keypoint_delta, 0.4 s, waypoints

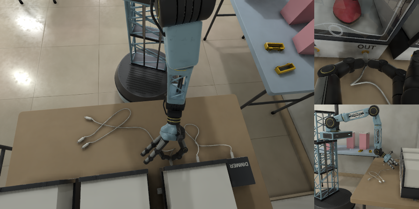R 124 836 66, -3 53 -85, -99 -13 -5, 5, tips 0 -16 159, 30 119 162, 0 12 160, -30 126 155. Camera 883, 7 92 38, 100 -7 0

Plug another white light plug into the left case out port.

R501500489495498499504499499t500513491i500505495m500480487r500500500
